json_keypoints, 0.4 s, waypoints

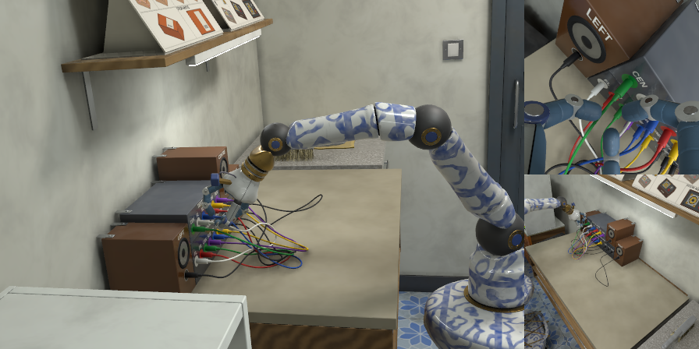R 688 219 160, 63 10 -77, 41 -88 22, 25, tips 0 -20 133, 17 10 132, -19 11 133. Base. Camera 84 1413 687, 35 -89 -30, -93 -34 -8
{"arm": {"points": [612.4, 206.6, 252.2, 679.1, 238.5, 155.0, 697.6, 198.7, 165.1], "thumb": [0.0, -20.1, 132.7], "index": [17.1, 10.3, 132.3], "middle": [-18.8, 10.5, 132.9]}, "base": [0.0, 0.0, 0.000]}

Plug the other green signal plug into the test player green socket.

{"arm": {"points": [606.2, 205.8, 260.3, 672.8, 237.0, 163.0, 690.9, 198.1, 172.9], "thumb": [0.0, -20.0, 132.7], "index": [17.1, 10.4, 132.2], "middle": [-17.5, 10.0, 133.0]}, "base": [0.1, 0.0, 0.000]}
